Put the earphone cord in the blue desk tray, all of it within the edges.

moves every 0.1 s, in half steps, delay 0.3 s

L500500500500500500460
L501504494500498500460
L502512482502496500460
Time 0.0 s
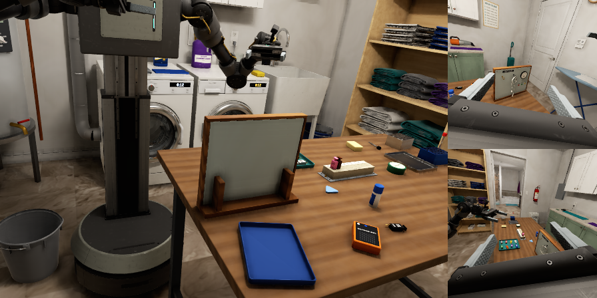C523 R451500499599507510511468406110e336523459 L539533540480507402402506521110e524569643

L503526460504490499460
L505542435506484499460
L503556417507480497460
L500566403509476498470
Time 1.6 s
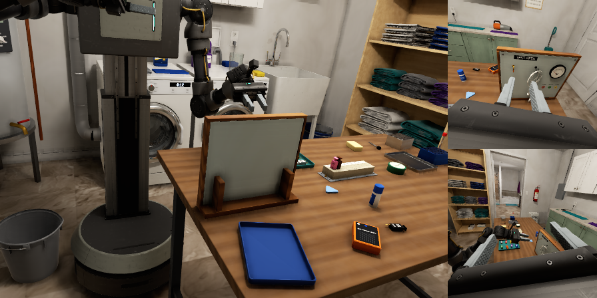C523 R451500498599507509511468406110e336523459 L534565487527525407404510474031e490595589

L495504470502492499500e508502510
L492508471502492499500e590500564
L490512473502492499500e665486584
L487522478502492500500e693460563
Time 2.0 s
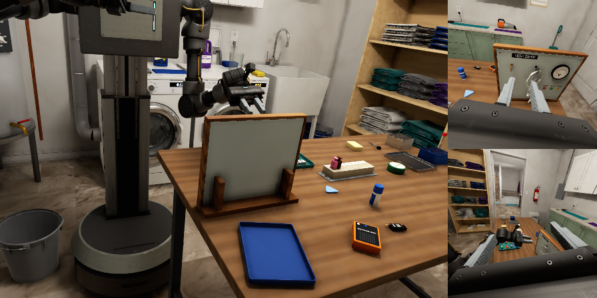C523 R451500499599507509511468406110e336523459 L533568482532526409405510469031e478595581

L487524478504492501500e684440520
L487524476504490501500e654432481
L488520473504490499500e620434452
L490520473504490499500e591438437
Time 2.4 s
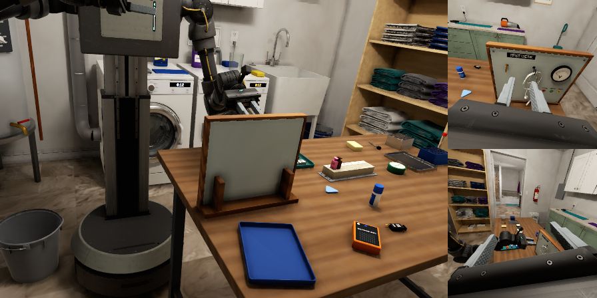C523 R451500499599507509511467406110e336523459 L530571476537528412407511464031e511589594

L493518476504490499500e563446433
L493516476504492501500e543454432
L494510482502494500500e524470452
L496504491
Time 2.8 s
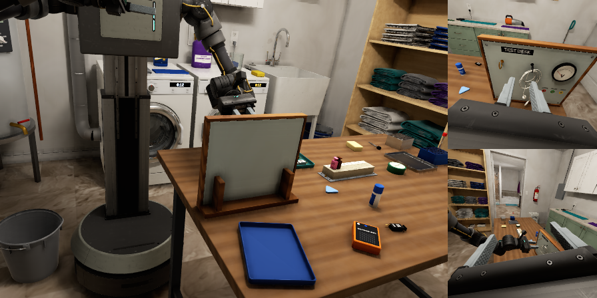C523 R451500499599507509511468406110e336523459 L529574472542530414409513460031e527580587

hold
hold
hold
L504504493
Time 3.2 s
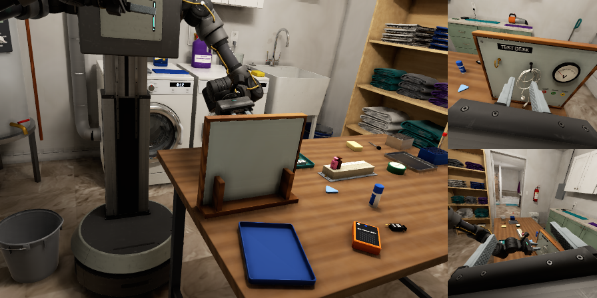C523 R451500499599507510511468406110e336523459 L528576469545531416411513456031e533573578

L508508481
L515512471
L516514465
L516514467
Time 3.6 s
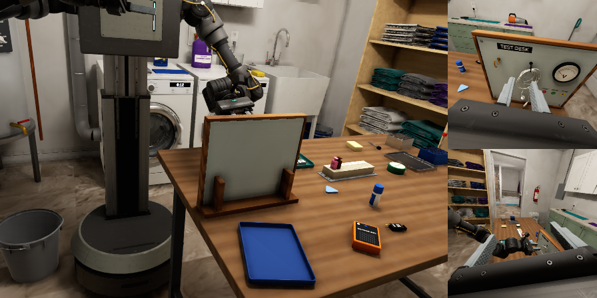C523 R451500499599507510511468406110e336523459 L528576468545531416411513456031e533573578

L513512472
L514510475
L514508477
L511508478
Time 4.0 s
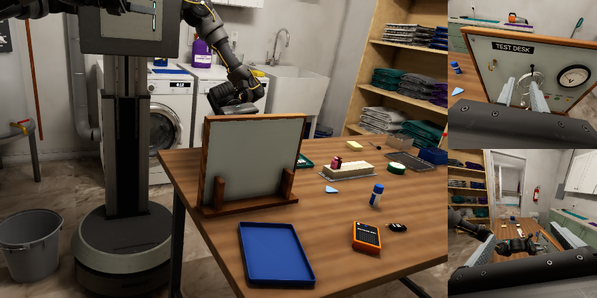C523 R451500499599507509511468406110e336523459 L532579462545531416411513456031e534572576

L508506481
L505504487
hold
hold
